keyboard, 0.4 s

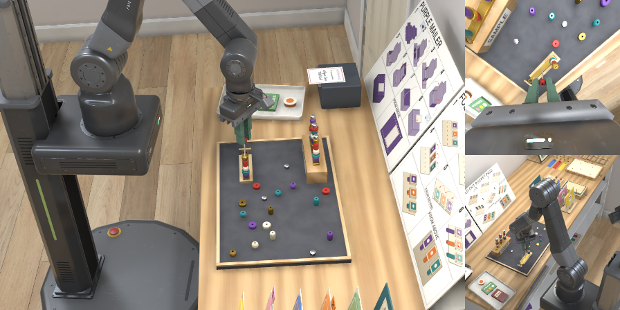R -43 1131 1430, 0 100 0, -65 0 -76, 15. Camera 1244, -4 64 77, 100 6 0

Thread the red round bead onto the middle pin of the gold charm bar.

> f49 x14
